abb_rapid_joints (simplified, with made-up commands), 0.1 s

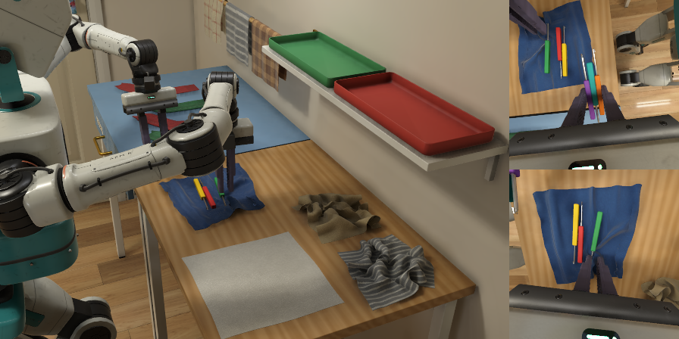R joints 103 13 -97 79 -77 88 -17, 495 -24 828, 0 0 -100, 99 -14 0, 12. L joints 112 54 -99 121 -69 77 -23, 376 146 854, 1 -26 -97, -100 -3 0, 32. Torso joints 198. Base. Camera 96 -1138 1554, 34 80 -50, 92 -39 0
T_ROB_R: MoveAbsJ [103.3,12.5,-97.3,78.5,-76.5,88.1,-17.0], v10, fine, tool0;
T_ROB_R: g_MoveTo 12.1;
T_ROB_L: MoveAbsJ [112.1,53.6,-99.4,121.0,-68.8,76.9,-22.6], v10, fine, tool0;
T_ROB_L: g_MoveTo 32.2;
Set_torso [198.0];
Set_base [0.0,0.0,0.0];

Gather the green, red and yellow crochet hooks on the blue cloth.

T_ROB_L: MoveAbsJ [112.1,49.9,-100.4,122.7,-70.8,77.2,-18.2], v150, fine, tool0;
T_ROB_L: g_MoveTo 26.2;
Set_base [-0.1,0.0,0.0];
